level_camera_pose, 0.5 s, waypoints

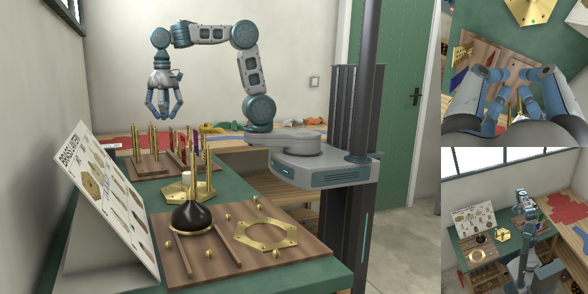R -204 153 1131, 0 100 -1, -100 0 -1, 28, tips 0 -24 158, 24 0 157, 0 24 157, -23 0 157. Base. Camera 394, 0 24 97, 100 1 0
R449538533500600499400500499028t500500500i500500500m500500500r500500500 B500500500

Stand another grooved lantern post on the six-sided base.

R432548566500600499401500512028i499500500m500499500
